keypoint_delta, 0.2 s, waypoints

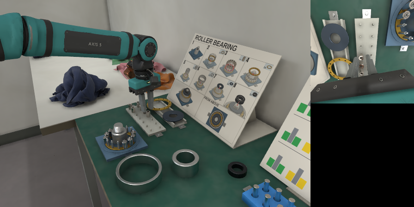R -58 433 827, 0 100 0, -78 0 -62, 23. Camera 486, -3 45 89, 100 6 0

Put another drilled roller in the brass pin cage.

R501519505500499502501499501
